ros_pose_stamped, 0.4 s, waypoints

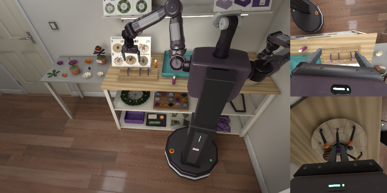R 572 -404 118, 3 18 -98, -99 15 0, 13. L 192 587 320, 0 0 -100, 0 100 0, 110. Base. Camera -766 145 1031, 63 24 -74, 28 -96 -7
right_pose: {position: {x: 0.5720, y: -0.4040, z: 0.1180}, orientation: {x: -0.648, y: 0.756, z: 0.058, w: 0.068}}
right_gripper: {position: 0.0129}
left_pose: {position: {x: 0.1924, y: 0.5870, z: 0.3199}, orientation: {x: 0.000, y: -1.000, z: 0.001, w: 0.001}}
left_gripper: {position: 0.1100}
base: {forward: 0.0000, left: 0.0000, turn_left: 0.000}

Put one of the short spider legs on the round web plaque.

right_pose: {position: {x: 0.5720, y: -0.4036, z: 0.1113}, orientation: {x: -0.650, y: 0.755, z: 0.056, w: 0.066}}
right_gripper: {position: 0.0000}
left_pose: {position: {x: 0.1922, y: 0.5881, z: 0.3192}, orientation: {x: 0.000, y: -1.000, z: 0.001, w: 0.001}}
base: {forward: -0.0001, left: 0.0002, turn_left: 0.000}
